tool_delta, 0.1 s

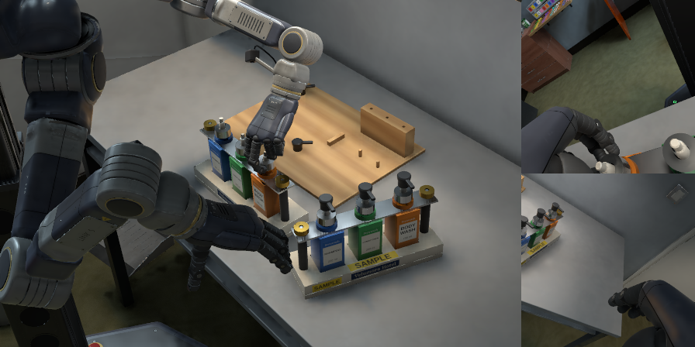R -90 776 763, 0 100 0, 92 0 38, 96, tips 15 -12 123, 21 106 124, 4 106 125, -13 107 122, -28 104 102. L -62 1000 1281, 0 100 0, 61 0 79, 28, tips 15 -25 124, 24 -68 126, 6 -68 125, -10 -41 57, -21 -41 52. Base. Camera 1160, -5 63 78, 100 7 0

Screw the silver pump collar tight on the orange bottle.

R500500500t500500500 L500499500500500536502t500501500i500498500m500498500r500501502l500501501 B500500500
